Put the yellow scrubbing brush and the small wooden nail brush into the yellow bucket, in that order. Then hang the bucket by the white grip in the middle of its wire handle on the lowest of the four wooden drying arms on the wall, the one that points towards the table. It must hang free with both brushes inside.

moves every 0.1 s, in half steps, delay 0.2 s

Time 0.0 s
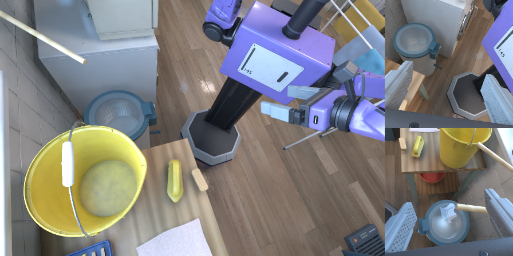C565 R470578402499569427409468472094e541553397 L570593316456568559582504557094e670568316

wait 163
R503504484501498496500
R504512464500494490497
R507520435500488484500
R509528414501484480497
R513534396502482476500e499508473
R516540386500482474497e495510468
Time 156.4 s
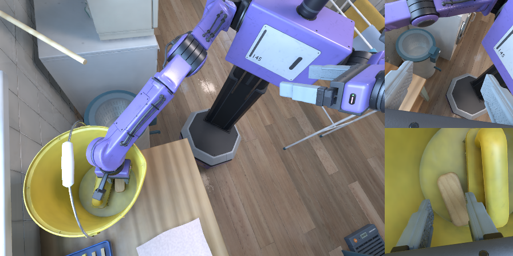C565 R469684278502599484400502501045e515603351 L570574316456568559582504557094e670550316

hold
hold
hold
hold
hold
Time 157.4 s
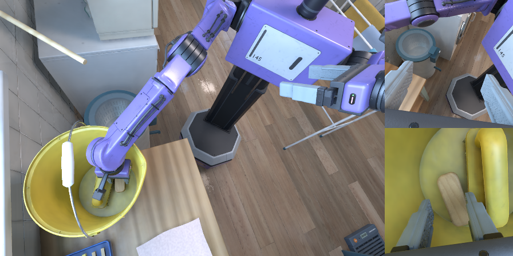C565 R469684278502599484400502501045e515603351 L570574316456568559582504557094e670550316

hold
hold
hold
hold
hold
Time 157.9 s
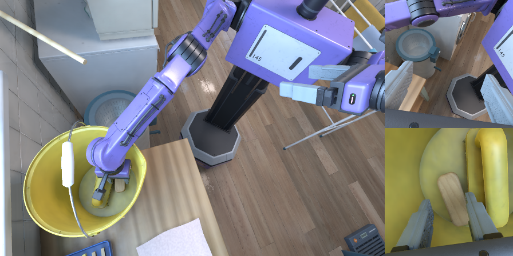C565 R469684278502599484400502501045e515603351 L570574316456568559582504557094e670550316

hold
hold
hold
hold
hold
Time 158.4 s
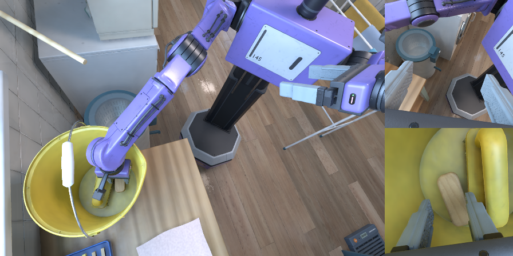C565 R469684278502599484400502501045e515603351 L570574316456568559582504557094e670550316

hold
hold
hold
hold
hold
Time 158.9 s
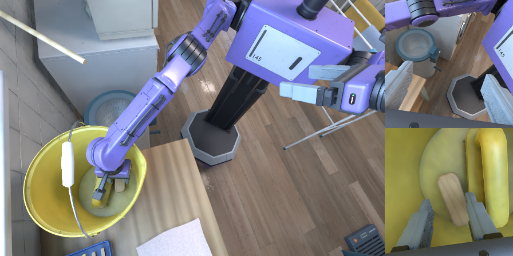C565 R469684278502599484400502501045e515603351 L570574316456568559582504557094e670550316

hold
hold
hold
hold
hold
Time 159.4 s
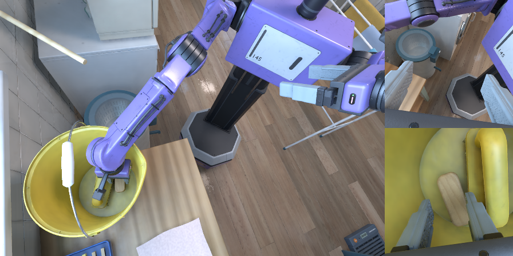C565 R469684278502599484400502501045e515603351 L570574316456568559582504557094e670550316

hold
hold
hold
hold
hold
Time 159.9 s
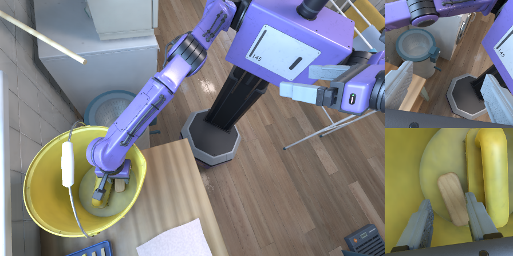C565 R469684278502599484400502501045e515603351 L570574316456568559582504557094e670550316

hold
hold
hold
hold
hold
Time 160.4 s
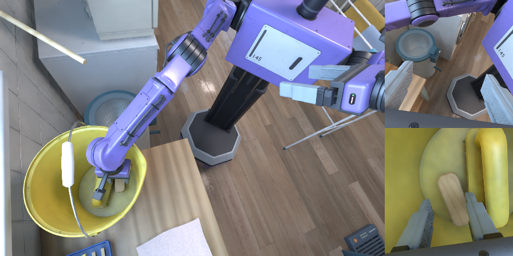C565 R469684278502599484400502501045e515603351 L570574316456568559582504557094e670550316

hold
hold
hold
hold
hold
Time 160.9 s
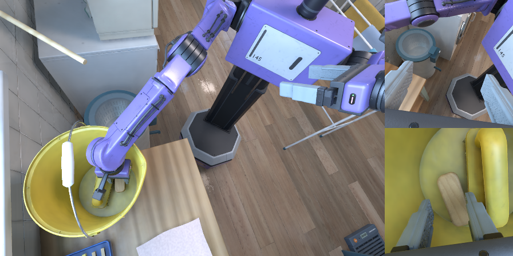C565 R469684278502599484400502501045e515603351 L570574316456568559582504557094e670550316

hold
hold
hold
hold
hold
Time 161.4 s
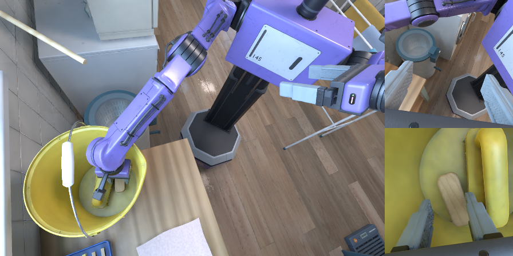C565 R469684278502599484400502501045e515603351 L570574316456568559582504557094e670550316

hold
hold
hold
R498496499499498502500
R493486489496494507500
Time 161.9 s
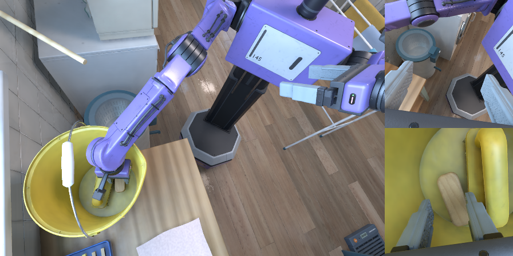C565 R469684278502599484400502501045e515603351 L570574316456568559582504557094e670550316

R488472477491490514500
R482462465485486521500
R477456455480484528500
R474454450477482531500
R475454448476480532500
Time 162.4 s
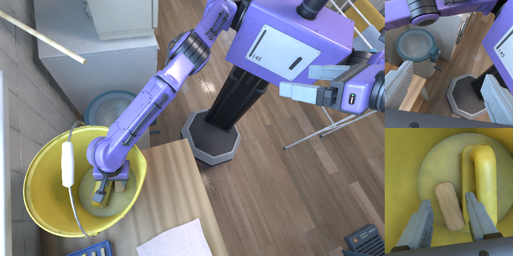C565 R467680274494597478400493495045e516600350 L570574316456568559582504557094e670550316

R477454450475480534500
R479452454473480532500
R483448458473478530500e524464496
R486444460473478530500e517460501
R490442465471478528500e509454508
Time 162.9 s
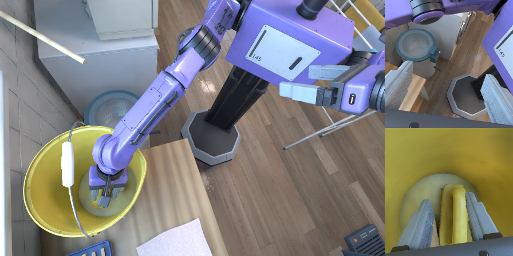C565 R461669263476588458407467484045e522593349 L570574316456568559582504557094e670550316

R490438471471478526500
R494436479471478526500
R500430484472478524500
R511422493472480524500
R522410502474484525500
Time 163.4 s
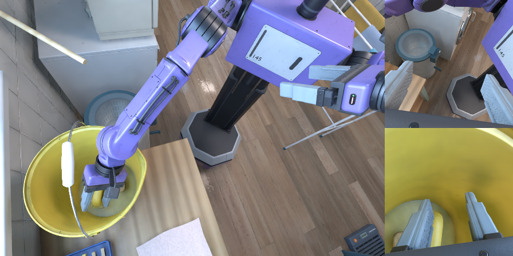C565 R459656256469570436419445479045e522582351 L570574316456568559582504557094e670550316

R538398513478494526500
R552392525481502526500
R562394535487512525500
R564402545494522523509
R558410553502530523500
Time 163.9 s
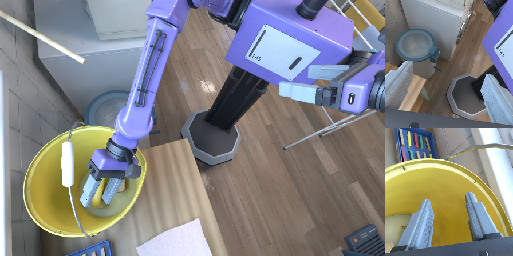C565 R466635258461551423433427485045e509566368 L569574317456568559582503557094e670550316

R544416560509536523500
R525420564516538521500
R506422565522538518500
R487426559525536513500
R474430554528534510500
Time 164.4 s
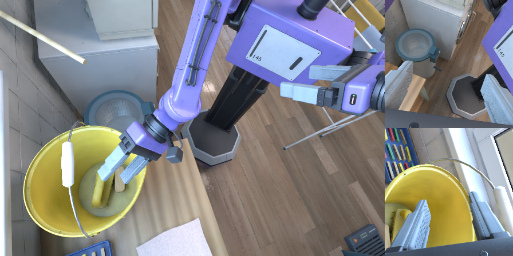C565 R477615270437545436445417496054e529548374 L570574316456568559582504557094e670550316

R461436548531532507500
R456442541533530504500
R459452534529526503500
R467462525523520501500
R480478515
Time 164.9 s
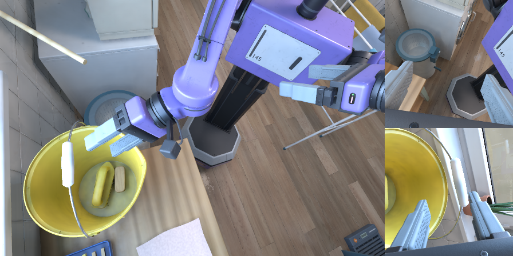C565 R471600282422551464449415490054e536543377 L570574316456568559582504557094e670550316

hold
R496496502502502501500
hold
hold
R501500498
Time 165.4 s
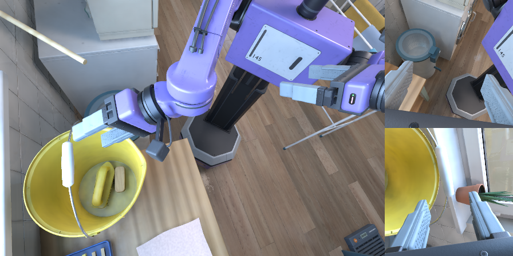C565 R467596284420553474448415487054e535544376 L570574316456568559582504557094e670550316

hold
hold
hold
hold
hold
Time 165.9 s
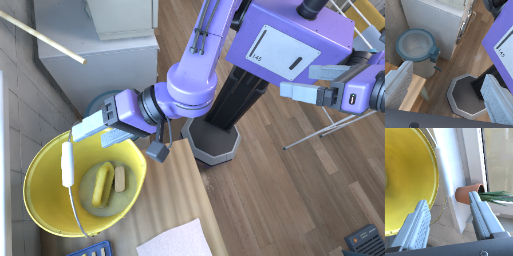C565 R467596284419553474448415487054e535545376 L570574316456568559582504557094e670550316

hold
hold
hold
hold
hold
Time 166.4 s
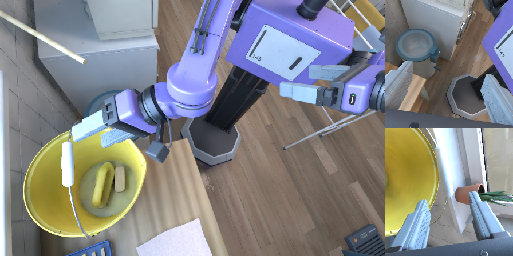C565 R467596284419553474448415487054e535545376 L570574316456568559582504557094e670550316

hold
hold
hold
hold
hold
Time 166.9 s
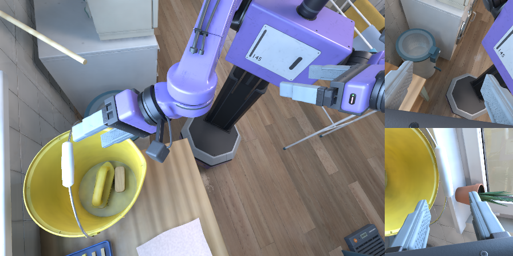C565 R467596284419553474448415487054e535545376 L570574316456568559582504557094e670550316

hold
hold
hold
hold
hold
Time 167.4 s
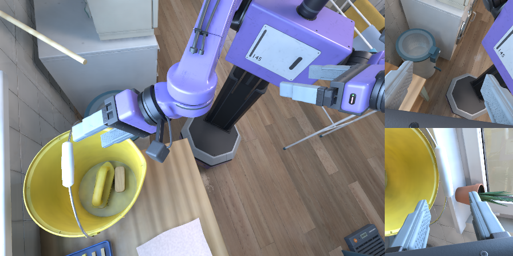C565 R467596284419553474448415487054e535545376 L570574316456568559582504557094e670550316

hold
hold
hold
hold
hold
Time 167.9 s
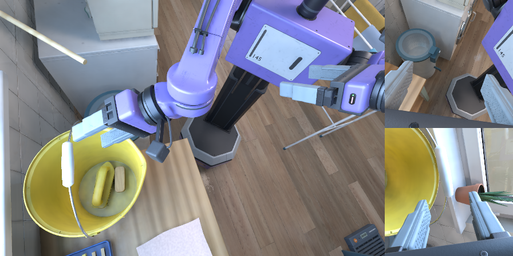C565 R467596284419553474448415487054e535545376 L570574316456568559582504557094e670550316

hold
hold
hold
hold
hold
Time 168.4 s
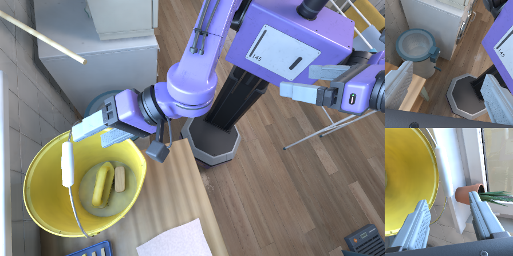C565 R467596284419553474448415487054e535545376 L570574316456568559582504557094e670550316

hold
hold
R488508498
R475516492
R458528488499500502500
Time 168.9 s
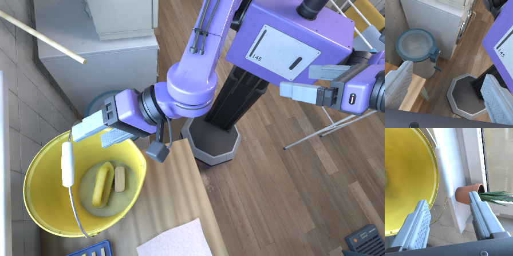C565 R467596284419553474448415487054e535545376 L570574316456568559582504557094e670550316

R446534484
R443536484
R447532485
R459526487
R468520492
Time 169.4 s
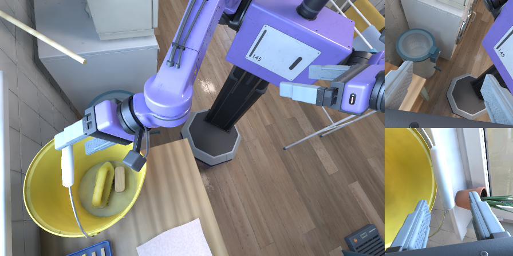C565 R457603281419553474449415487054e530549372 L570574316456568559582504557094e670550316

R481512495
hold
hold
hold
R502500501500502500460
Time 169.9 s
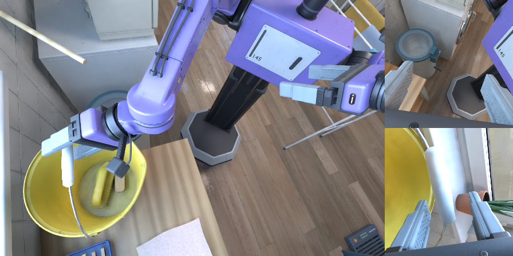C565 R452606280419553474449415487054e525553369 L570574316456568559582504557094e670550316

R500500500500502500460
R500500500500500500464
hold
hold
hold
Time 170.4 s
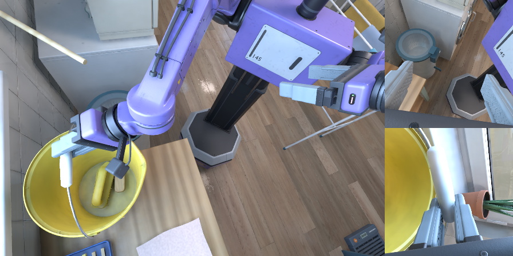C565 R452607280419553474449415488018e525553369 L570574316456568559582504557094e670550316

R503496500
hold
R503494500
R506492499
hold
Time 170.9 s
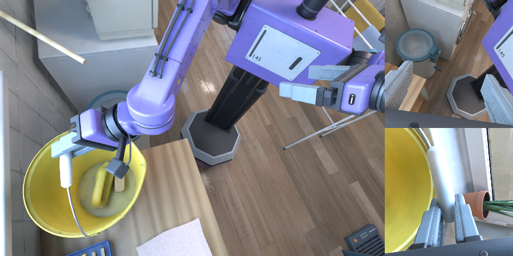C565 R452607279419553474449415487018e525553369 L570574316456568559582503557094e670550316

hold
hold
hold
hold
hold
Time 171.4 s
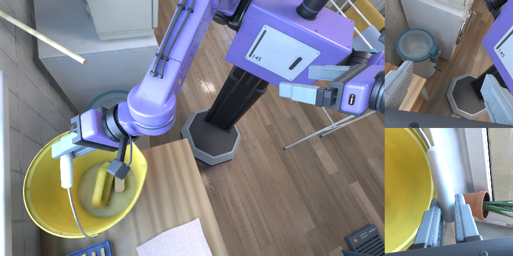C565 R452606279419553474449415487018e526553369 L569574316456568559582503557094e670550316

hold
hold
hold
hold
hold
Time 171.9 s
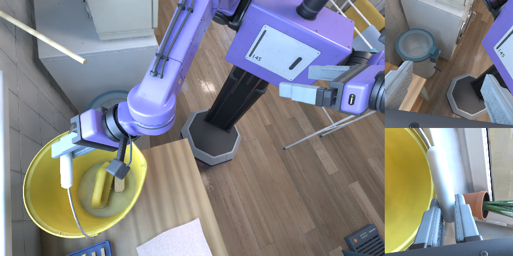C565 R452606279419553474449415487018e526553369 L569574316456568559582503557094e670550316

R503488503
R503478505
R507464511
R509454518497502500500e514478517
R516444531497508500500
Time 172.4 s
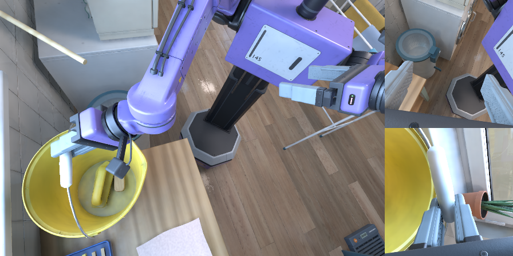C565 R452604279419553474449415487018e526553369 L569574316456568559582503557094e670550316

R521444546497514500500
R531456567499522502500
R538472583499530502500
R542486594499534502500
R542492597498536499500
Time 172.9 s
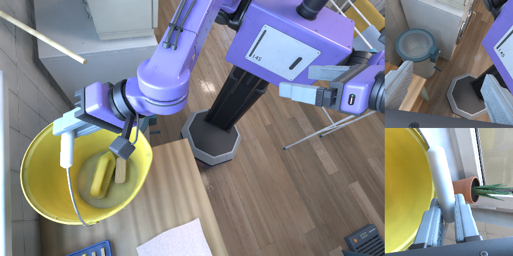C565 R456595289417553482448415492018e530547375 L569574316456568559582503557094e670550316

R541496598498536499500e552476528
R542496597498536499500
R542496597499536502500
R542494597500536500500
R536496597500536500500
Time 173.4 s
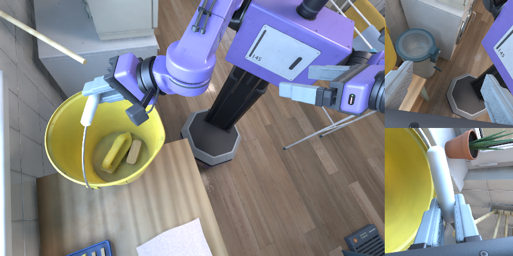C565 R465594310415553503447415507018e541540381 L569574316456568559582503557094e670550316

R529496597500536500500
R519498591499534502500e508486528
R507496583499532502500
R494496567500526500500
R484498551500520500500
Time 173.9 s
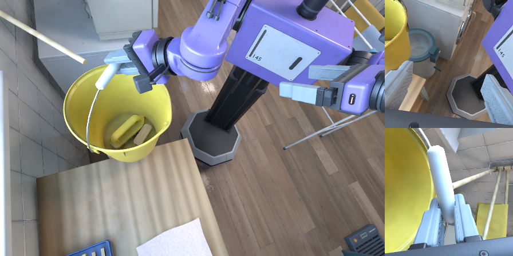C565 R471593330419553525451415520018e549537388 L570574316456568559582503557094e670550316

R482498534499512502500
R483498520499508502500
hold
hold
R502496501
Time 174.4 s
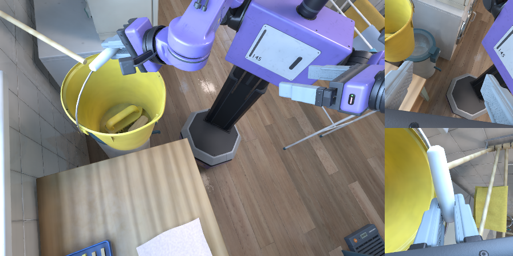C565 R468593340423553535454415526018e547536391 L569574316456568559582503557094e670549316

hold
hold
R503496500499500502500
R503496500
hold
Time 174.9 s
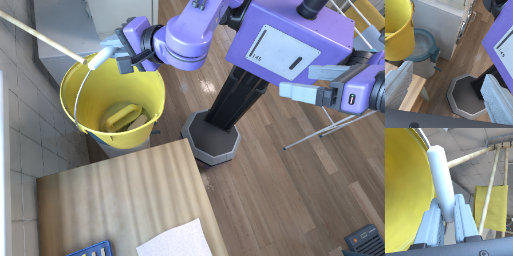C565 R467593340423553536453415526018e546536391 L570574316456568559582503557094e670549316

hold
hold
hold
hold
hold
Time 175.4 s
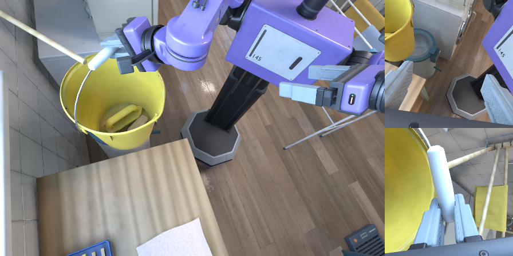C565 R467593340423553535454415526018e546536391 L569574316456568559582503557094e670549316

hold
hold
hold
hold
hold
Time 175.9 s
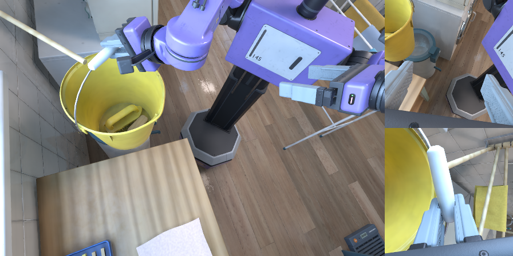C565 R467593340423553535454415526018e546536391 L569574316456568559582503557094e670549316

hold
hold
hold
hold
hold
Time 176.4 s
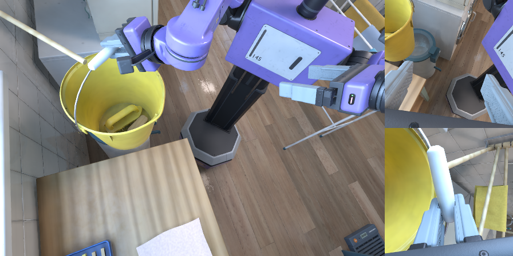C565 R467593340423553535454415526018e546536391 L569574316456568559582503557094e670549316

hold
hold
hold
hold
hold
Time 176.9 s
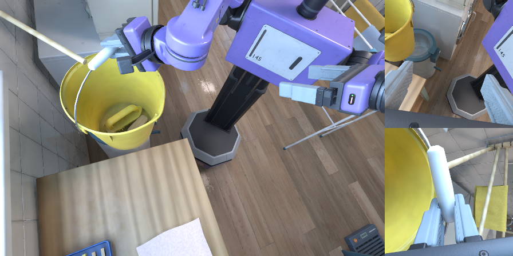C565 R467593340423553535454415526018e546536391 L569574316456568559582503557094e670549316

hold
hold
hold
hold
hold
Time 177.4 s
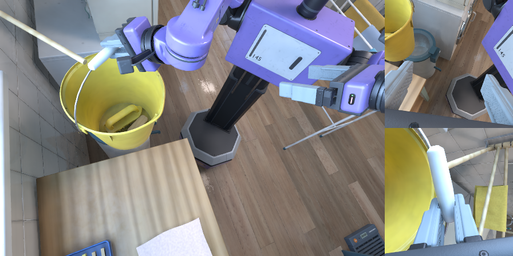C565 R467593340423553535454415526018e546536391 L569574316456568559582503557094e670549316

hold
hold
hold
hold
hold
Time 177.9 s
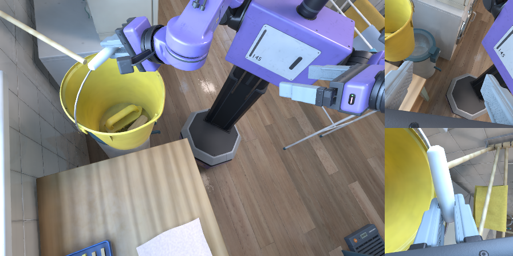C565 R467593340423553535454415526018e546536391 L569574316456568559582503557094e670549316

hold
R496496505
R488498508
R477500512
R466502516
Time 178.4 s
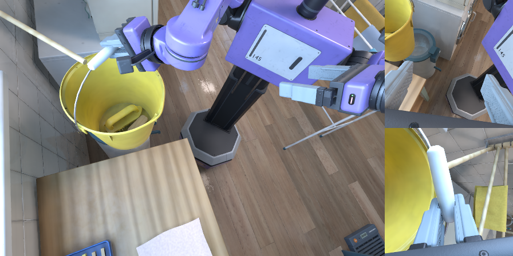C565 R467593340423553535454415526018e546536391 L570574316456568559582503557094e670549316

R455502520
R447502526500498500500
R440502528
R435502535e470502509
R434500536
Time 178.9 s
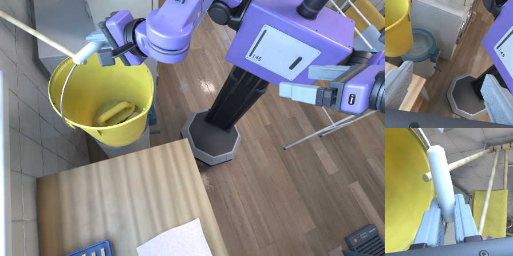C565 R457595344423553535453415526018e542535392 L569574316456568559582503557094e670549316

R434500536
R437500536
R437502536
R442506533
R450512529
